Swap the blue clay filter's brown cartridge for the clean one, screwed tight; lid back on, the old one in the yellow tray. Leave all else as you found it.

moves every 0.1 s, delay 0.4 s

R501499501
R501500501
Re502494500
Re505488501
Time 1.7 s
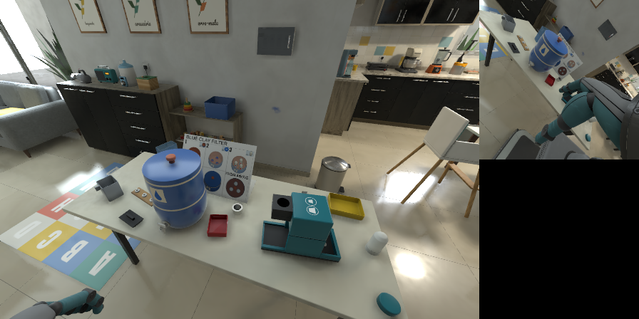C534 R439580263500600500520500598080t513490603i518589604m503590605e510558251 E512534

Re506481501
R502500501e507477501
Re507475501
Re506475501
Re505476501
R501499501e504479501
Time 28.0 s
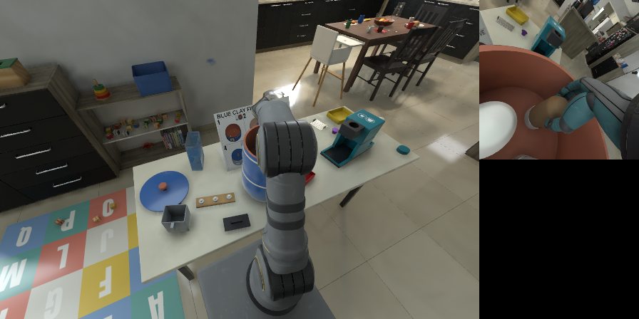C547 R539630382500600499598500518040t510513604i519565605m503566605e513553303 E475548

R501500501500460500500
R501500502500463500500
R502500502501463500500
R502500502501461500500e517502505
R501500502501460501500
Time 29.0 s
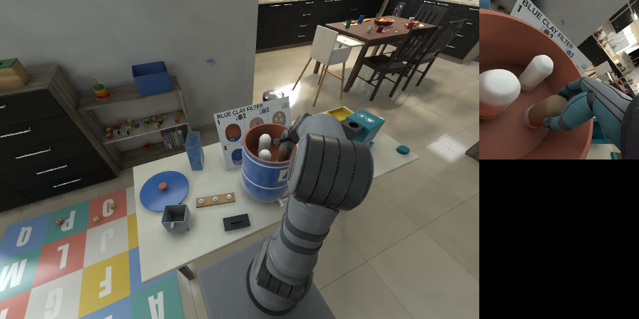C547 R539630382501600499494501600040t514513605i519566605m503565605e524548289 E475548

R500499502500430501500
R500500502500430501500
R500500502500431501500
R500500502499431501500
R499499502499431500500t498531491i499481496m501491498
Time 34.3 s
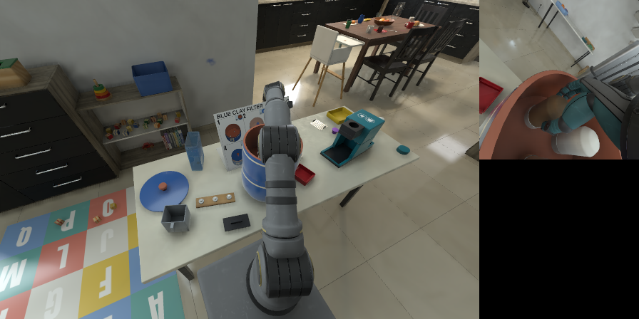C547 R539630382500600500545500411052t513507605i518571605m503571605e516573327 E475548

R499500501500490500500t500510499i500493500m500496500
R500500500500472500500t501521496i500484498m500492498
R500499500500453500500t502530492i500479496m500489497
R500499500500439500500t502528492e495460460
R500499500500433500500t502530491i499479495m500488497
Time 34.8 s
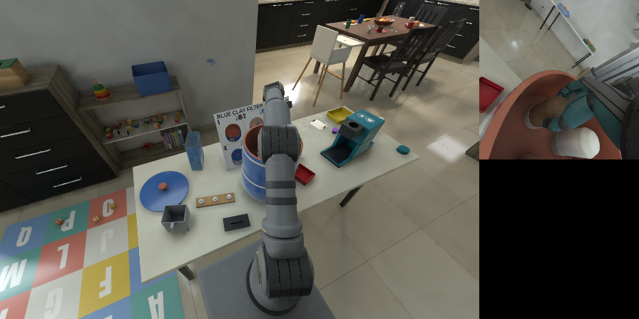C547 R539630382500600500547500412044t513512605i518569605m504569606e516573327 E475548

R500499500500431500500
R501499500500431500500t503530491
R501499500500431500500
R501499500500432500500
R501499500500433500500
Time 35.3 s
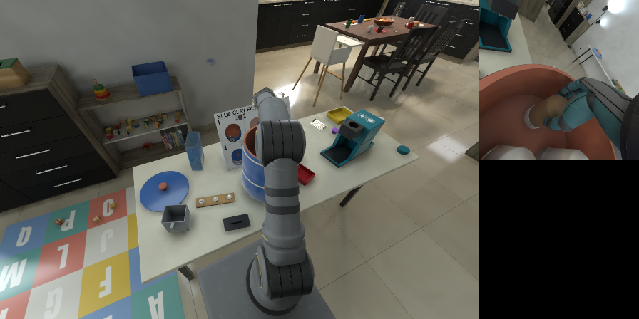C547 R539630382500600500591500459040t513514604i518566605m503566605e514561315 E475548

R500500500500435501500
R500500501500443501500
R501500501501453500500
R501500501501460500500
R502500501501463500500
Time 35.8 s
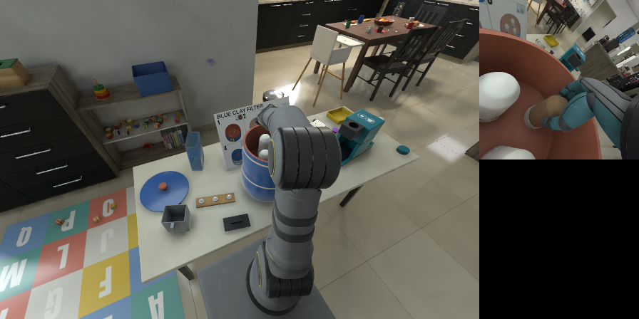C547 R539630382500600499583501556040t513513605i518566605m503566605e517549295 E475548

R502500501500462500500
R501500502500461500500e516503506
R501499502501459501500t500530491m501490498
R501499502501451501500
R500499502501442501500
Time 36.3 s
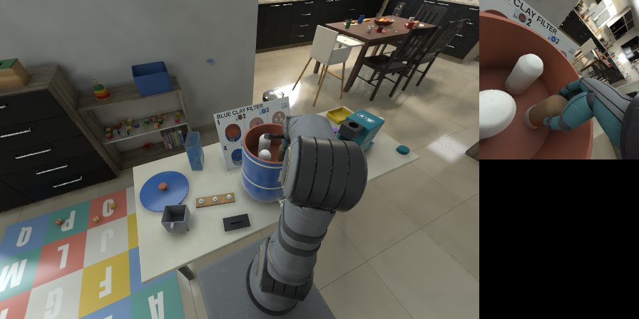C547 R538630382500600499525501597039t514514605i518566605m503566605e520548288 E475548

R500499502500435501500
R500499503500432501500
R500499502500431501500
R500499502500430501500
R500499502499431501500
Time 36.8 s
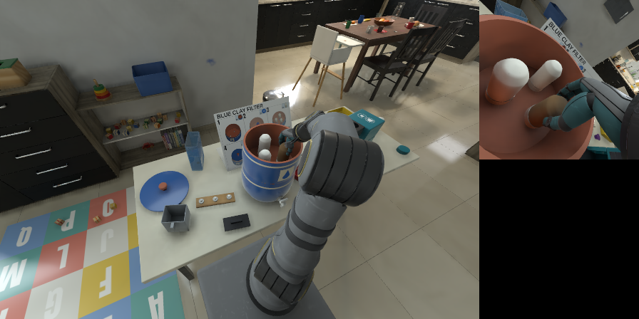C547 R539630382501600499460501592040t514513605i518566605m503566605e529550292 E475548

R500499502499431501500
R500500501499431500500
R500500501499432500500
R500500500499450500500
R500499501499472500500
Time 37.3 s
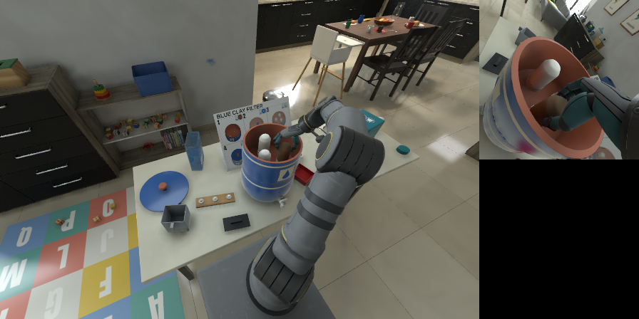C547 R538629382500600501401500514040t514513605i518565605m503565605e542562309 E475548

R500499500
hold
hold
Rt499527493i499483496m501492498
R500500500499501499500t499512498i499493499m501497499
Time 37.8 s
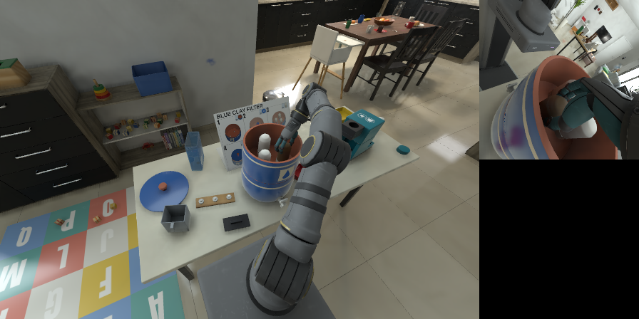C547 R539630382499600501423500437040t514513605i518565605m503565605e542578325 E475548

R500500500499503499500t500499500i500501500m500501500
R499500500499508500500i500501500
R500499500500526500500t500498500i500501500m500501500
R500499500500547500500t500498500i500502500m500502500
R500499500500562500500t500496500i500504500m500505500
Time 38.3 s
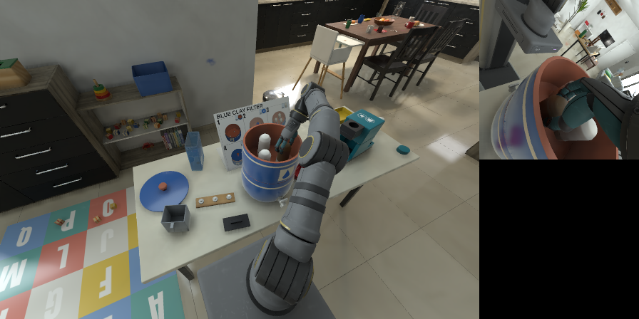C547 R539630382500600501424500435041t514513605i518566605m504566605e542578325 E475548

R500499500499568500500t500494500i500506500m500505500
R500499500499569500500t500497500i500504500m500503500
R501500500500570501500t499500500i499500500
R501500500500570500500
R501500499500570500500i500498500
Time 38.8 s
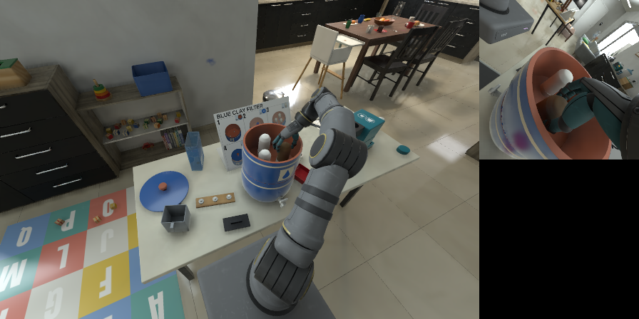C547 R538629382500600501401500484049t513508605i518570605m503570605e544570317 E475548

R501500499500570500500
R501500499501568500500
R500499500501559500500
R500499501501548499500
R499499501500541499500
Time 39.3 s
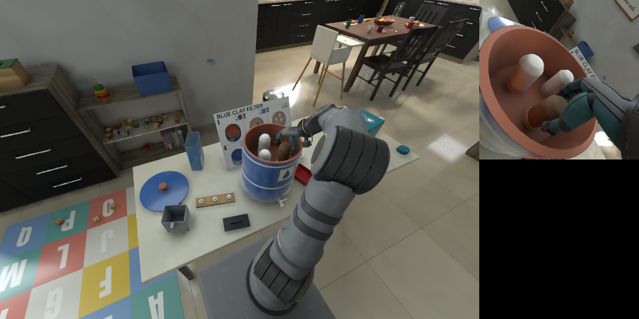C547 R539630382500600499435501576052t513507605i518571605m503572605e535554299 E475548

R499499501500537500500
R499499501501537500500
R499499502501537500500
R500499502501538499500
R500499502500544499500
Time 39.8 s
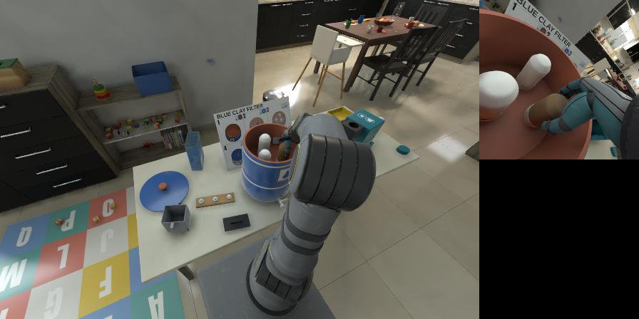C547 R539630382500600499509501600052t513507605i518571605m503572605e523548288 E475548

R501499502500554499500
R501499502500564499500
R501499502500569498500e487515543
R501499501500570498500
R501500500500570499500
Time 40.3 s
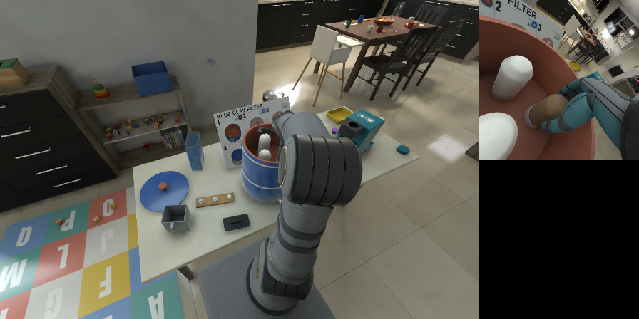C547 R539630382499600499562501579052t513507605i518571605m503572605e519548289 E475548

R501500499500569499500
R502500499500569500500
R501500500499569500500
R499501500499569501500
R499501500499555501500
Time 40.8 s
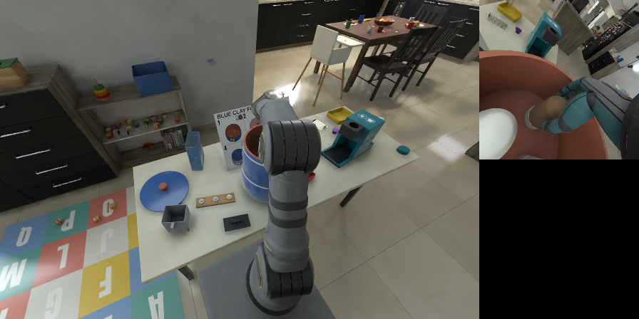C547 R539629383500600500600500490050t513507605i518571605m504569606e515555306 E475548

R499501500499532501500
R500501500500513501500
hold
R500500500
hold
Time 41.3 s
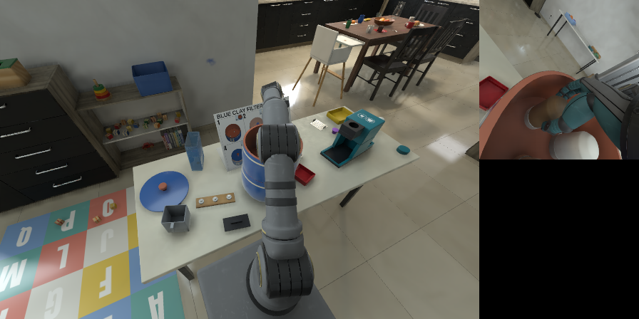C547 R539629382501600500550500414051t513507605i518571605m503572605e515571325 E475548

hold
Rm500499500
Rt500504500i500495500m500495500
R500499500500499500500
R500499500500498500500t500504500i500495500m500495500
Rt500504500i499500500m500495500
R500500501500496500500t500504500i500501500m500499500
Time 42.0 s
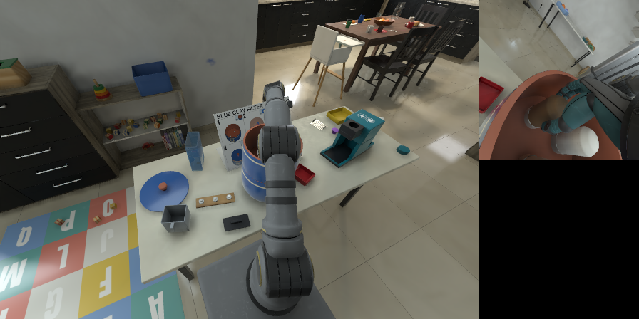C547 R539630382500600500545500411051t513507605i518571605m503571605e516574327 E475548

R500500501500490500500t500510499i500493499m500497499
R500500500500472500500t501520496i500484498m500493498
R500500500500453500500t502529492i499478495m500488496
R500499500500439500500m501489497e494461460
R500499500500433500500t502530491i499478495m501487497
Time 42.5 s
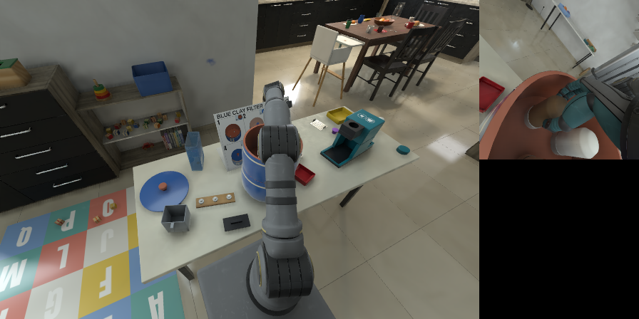C547 R539630382500600500548500412044t513511605i518568605m503567606e516573327 E475548

R500499500500431500500i500479495
R500499500500431499500m501488497
R500499500500431500500
R500499500500432500500
R500500500500433500500
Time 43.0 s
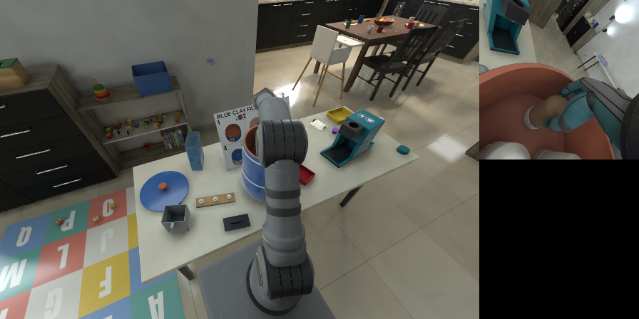C547 R539629383499600500595501468040t513512605i517565605m503565605e514561315 E475548

R500500499500435501500
R500500499501443501500
R501500500501453500500
R501500500501460500500
R502500500500463500500
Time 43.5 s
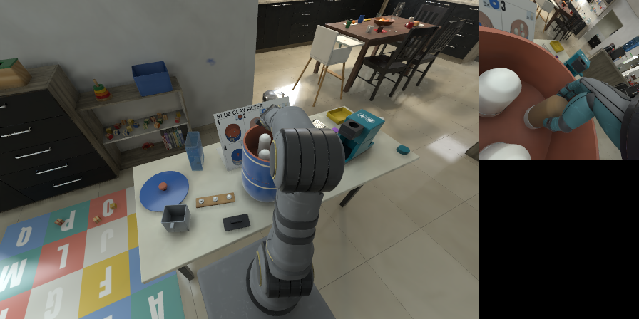C547 R539629383500600499577501564040t513513604i518565605m504565605e517550295 E475548

R502500501500462501500
R502500501500461501500e518503506
R501499501500458501500
R501499501500450502500
R501499502500441502500
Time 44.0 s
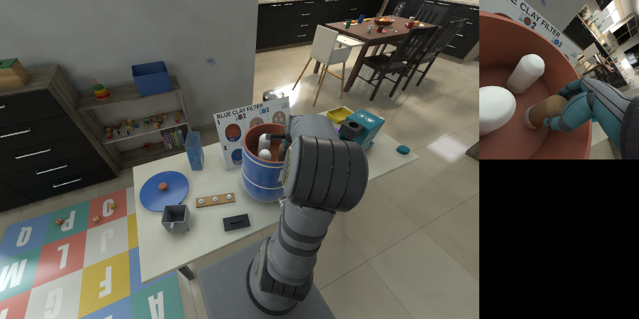C547 R539629382501600499519501598040t513513604i518566605m504566605e520548287 E475548

R501499502500435503500
R501499502500432502500
R501499501500432502500
R501499501500431502500
R501499501499431502500
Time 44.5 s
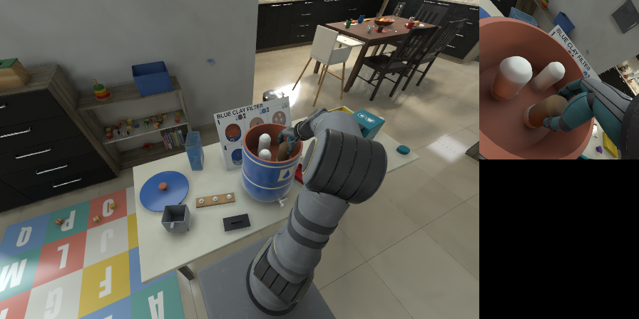C547 R539629382502600499449502586040t513513604i518566605m504565605e529550293 E475548

R501499501499431501500
R500499501499432501500
R500499501499435501500
R501499501499453501500
R500499501499474500500
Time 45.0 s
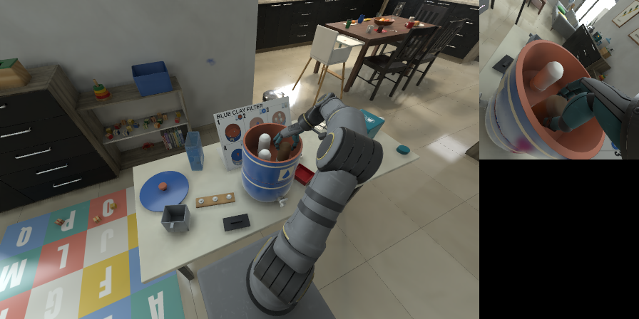C547 R539629382501600500400501501040t514513604i518566605m504565605e543563309 E475548

hold
hold
hold
R500500500500500500500
hold
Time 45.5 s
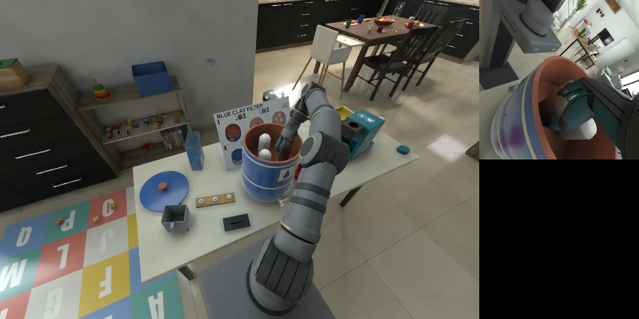C547 R539629382500600500424500435040t514513604i518566605m504565605e542579325 E475548

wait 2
R500499501499501500500t499527493i499481496m500490498
R500499501499502500500t499513498i499491499m500495499
R500499501499504501500t500499500i500501500m501500500
R500500501500508501500m500501500
R500500501500526500500t501498500i500501500m500501500
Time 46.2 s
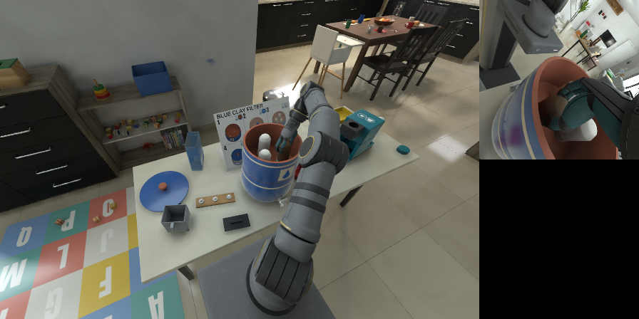C547 R539629382500600501425501434040t514513604i518566605m504565605e542579325 E475548

R500500501500546500500t500498500i500502500m500502500
R500499500500562500500t500496500i500503500m500503500
R500499500500568500500t500495500i499505500m500505500
R500499499500570500500t499497500i499504500m500503500
R500499500500570500500t499499500i499500500
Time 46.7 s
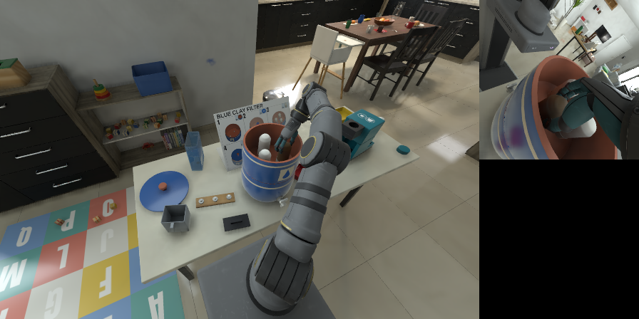C547 R539629382500600500418500443044t514511604i519568605m504567605e543578324 E475548

R501499499500570500500t499501500
R501499500501570500500
R501500499501570500500
R501500499501568500500
R500500499500559500500
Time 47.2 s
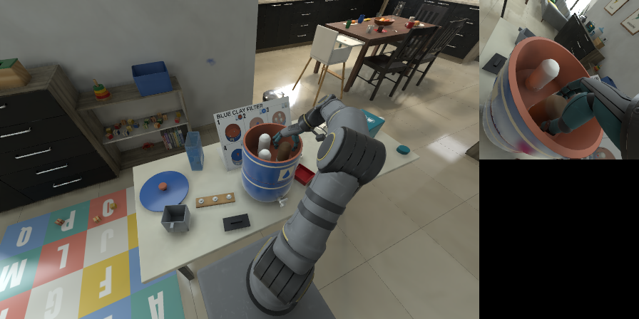C547 R538629383501600499406501534053t513506605i518573605m504571605e542560305 E475548

R500499500501549500500
R499499501501542500500
R499499502501538500500
R498499502500537500500
R499499502500537499500
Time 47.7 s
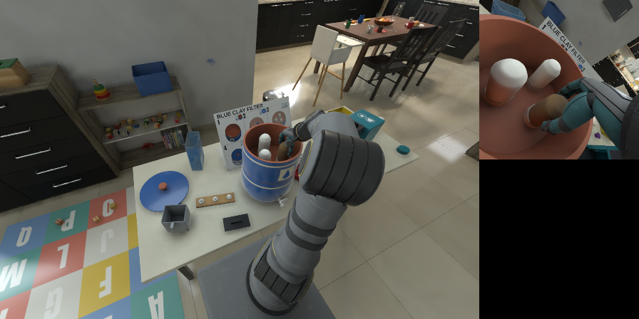C547 R539629382500600499478501598051t513507605i518571605m504571605e526549290 E475548

R500499501500538499500
R501499501501546499500
R501499501501556499500
R501498502501564499500
R501499502500568498500
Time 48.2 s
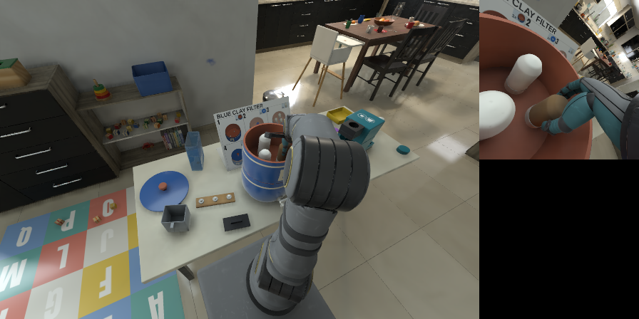C547 R539629382499600499535502593051t513507605i518571605m504571605e520548288 E475548

R501499501500570499500
R500500500499570499500m499500500
R501500499499570499500
R501501499499570500500m498503500
R500501500500569500500
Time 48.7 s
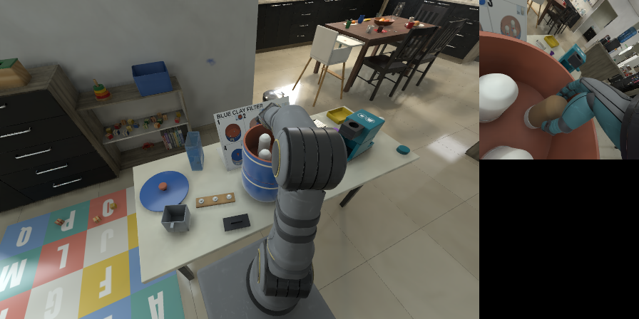C547 R539629383499600500592501539051t513507605i518571605m504571605e518551298 E475548

R499501500500568500500m500501500
R499501500499552500500
R500500500499530501500
R500500500
hold
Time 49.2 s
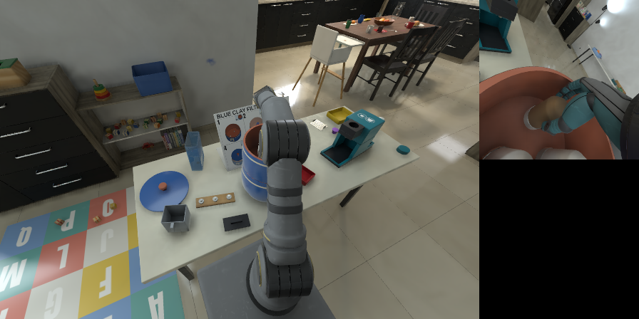C547 R539629382500600501574500433051t513507605i518571605m503572605e516568323 E475548

hold
hold
R500500500500500500500
Rt500504500i500496500m500496500
Rt500505500i500495500m500495500
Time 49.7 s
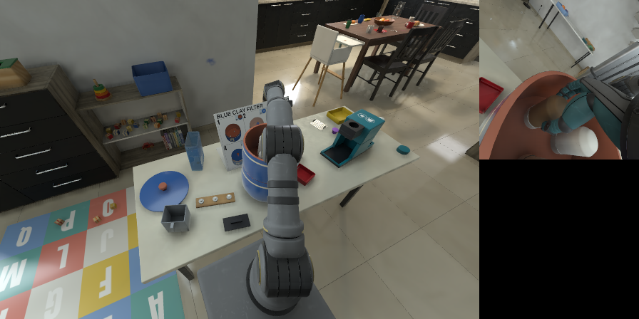C547 R539629382500600500545500411051t513507605i518571605m503572605e518573327 E475548

R500500500500499500500t500505500i500495500m500495500
R500500500500498500500t500504500i501500500m500495500
R500500501500497500500t500499500i500501500m500494500
R500500501500495500500t500502500i500498500m500499500
R500500501500488500500t501514498i499490499m500496499
R500500500500469500500t502525494i499483497m501492497
R500499500500450500500t502529492i500480496m501489497
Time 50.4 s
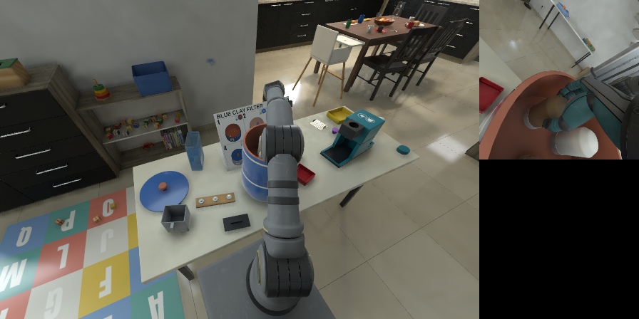C547 R539629382500600500546500411044t513511605i518568605m503566606e518573327 E475548

R500499500500437500500i500481496m501489497
R500499500500432500500t502529492i500479496m501487497
R500499500500431500500
R500499500500431500500t502530491i499480495m501488497
R500499500500431500500
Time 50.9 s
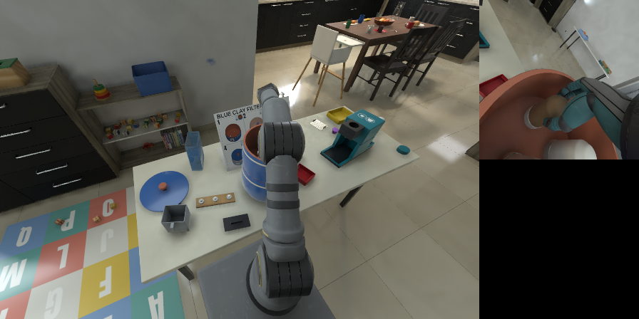C547 R539629382500600500577500437040t513513604i518566605m503566605e516567322 E475548

R500499500500432500500
R500500500500433501500
R500500500500436501500
R500500500501445501500
R500500500501454500500
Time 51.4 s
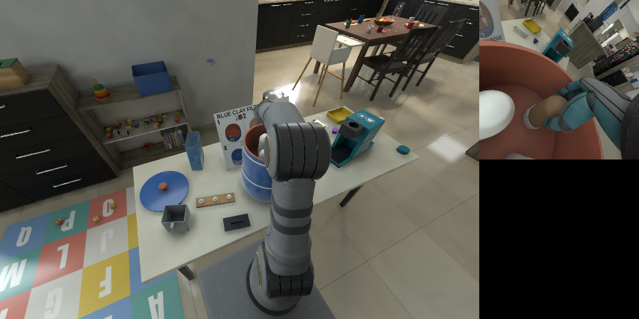C547 R539629383500600500594500533039t513513604i519565605m503565605e516552301 E475548

R501500500501460500500
R501500501500462500500
R501500501500461501500e515502504
R501500501500460501500
R501499501500456502500
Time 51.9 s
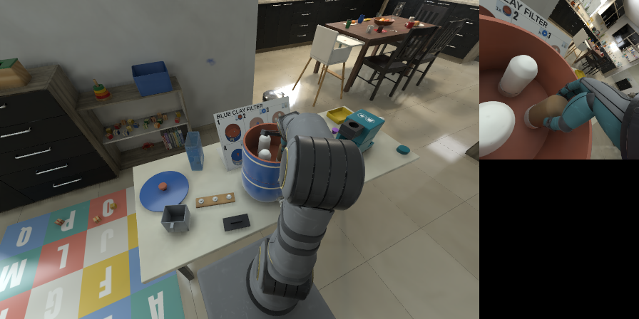C547 R538629382500600499537500593039t513513604i519566605m503565605e519548288 E475548

R500499502500447502500
R500499502500439502500e539516526
R500499502500434502500
R500499501500432502500
R500498501500431502500
